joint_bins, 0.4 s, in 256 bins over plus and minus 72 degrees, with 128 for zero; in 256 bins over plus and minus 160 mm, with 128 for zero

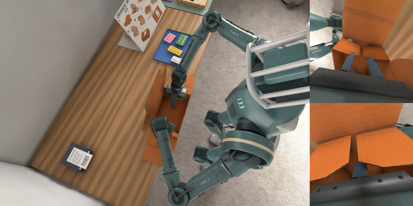R joints 95 24 -122 102 100 -33 156, 409 7 25, -2 47 -89, -100 -5 -1, 0. L joints 50 49 -53 117 76 -94 150, 401 171 88, 1 -23 -97, 100 4 0, 41. Torso joints 373. Base. Camera 266 474 1171, 20 -35 -91, -93 -37 -6

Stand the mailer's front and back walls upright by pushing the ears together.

125 129 127 127 126 131 127 1 128 131 134 128 136 129 125 69 128 128 128 128
